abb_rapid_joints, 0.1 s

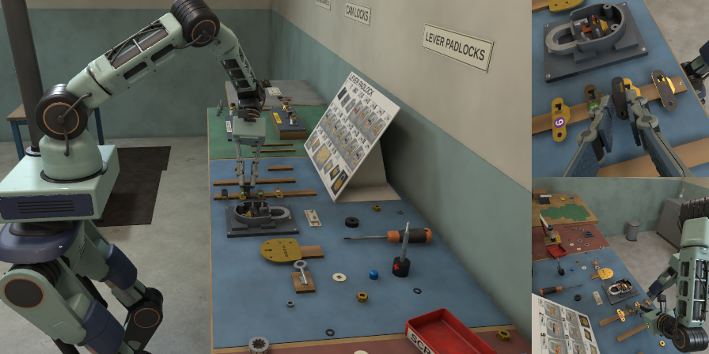R joints -9 54 34 93 -55 89 -20, 453 97 41, -9 -70 -71, -100 6 7, 17. Torso joints 363. Base. Camera 362 -1042 590, 11 90 -43, 99 -12 1
MoveAbsJ [-9.2,54.2,34.4,93.3,-54.7,88.6,-20.4], vmax, fine, tool0;
g_MoveTo 16.7;
Set_torso [362.7];
Set_base [0.0,0.0,0.0];

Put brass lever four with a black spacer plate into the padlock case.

MoveAbsJ [-9.3,54.8,34.1,92.4,-52.8,89.1,-18.6], vmax, fine, tool0;
g_MoveTo 12.9;
Set_base [0.0,-0.2,0.0];
